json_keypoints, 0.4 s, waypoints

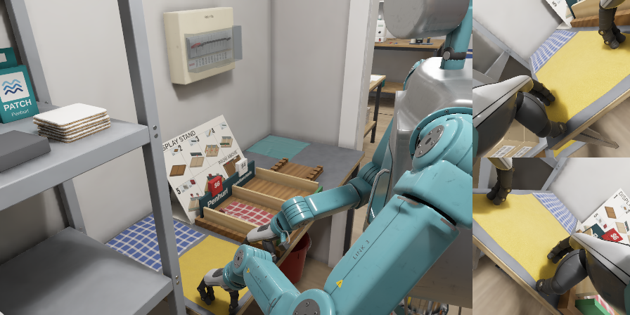R 427 -25 16, 2 0 -100, 99 -15 2, 50, tips 15 14 124, 21 79 126, 4 79 125. L 470 159 15, 2 0 -100, -98 20 -2, 50, tips 15 -14 124, 21 -79 126, 4 -79 125. Base. Camera 156 763 742, 35 -84 -42, -93 -37 -4
{"right": {"points": [424.3, -24.5, 135.7, 392.1, -19.7, 15.1, 461.0, -30.3, 16.4], "thumb": [15.3, 14.4, 124.4], "index": [21.2, 78.9, 125.7], "middle": [4.0, 79.4, 125.3]}, "left": {"points": [467.5, 159.1, 134.9, 435.6, 165.9, 14.2, 504.4, 151.5, 15.7], "thumb": [14.8, -13.9, 124.1], "index": [21.3, -79.5, 125.7], "middle": [4.0, -79.0, 125.4]}, "base": [0.0, 0.0, 0.000]}

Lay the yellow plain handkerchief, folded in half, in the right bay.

{"right": {"points": [424.3, -25.0, 131.6, 392.1, -20.3, 10.9, 460.9, -30.8, 12.3], "thumb": [15.3, 13.8, 124.3], "index": [21.3, 78.8, 125.6], "middle": [4.0, 79.1, 125.3]}, "left": {"points": [467.5, 159.0, 130.9, 435.7, 165.8, 10.2, 504.3, 151.5, 11.7], "thumb": [14.9, -13.9, 124.2], "index": [21.3, -79.7, 125.7], "middle": [4.1, -78.5, 125.3]}}
